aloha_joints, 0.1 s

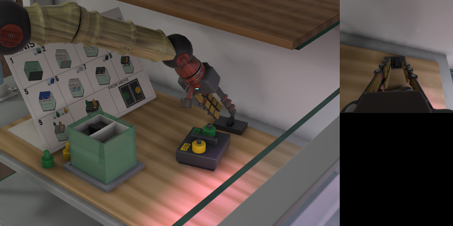R joints 8 24 18 72 11 28 -41, 865 -89 933, 61 1 -79, 34 -90 26, 36. Torso joints 21. Base. Camera -50 -1042 1681, 53 69 -50, 79 -61 0
[0.136, 0.425, 0.321, 1.255, 0.189, 0.495, -0.717, 0.27, 0.021, 0.000, 0.000, 0.000]

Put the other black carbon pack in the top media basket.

[0.164, 0.563, 0.248, 1.098, 0.269, 0.729, -0.760, 0.27, 0.021, 0.000, 0.000, 0.000]
